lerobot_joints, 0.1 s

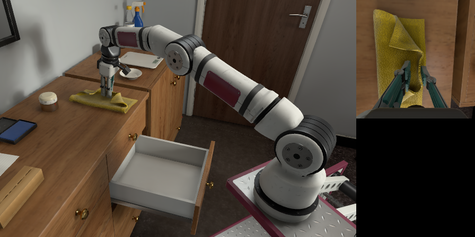R joints 69 67 -6 34 6 68 -26, 578 -727 855, 6 -17 -98, -72 -69 7, 24. Torso joints 318. Camera 863 263 1406, -45 -70 -56, -86 51 7
{"j1.pos": 69.0, "j2.pos": 67.4, "j3.pos": -5.7, "j4.pos": 34.5, "j5.pos": 5.8, "j6.pos": 67.6, "j7.pos": -26.4, "grip.pos": 20, "t1.pos": 317.8}

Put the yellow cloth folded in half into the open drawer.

{"j1.pos": 69.0, "j2.pos": 67.2, "j3.pos": -5.7, "j4.pos": 33.6, "j5.pos": 5.8, "j6.pos": 68.7, "j7.pos": -26.3, "grip.pos": 20, "t1.pos": 317.8}
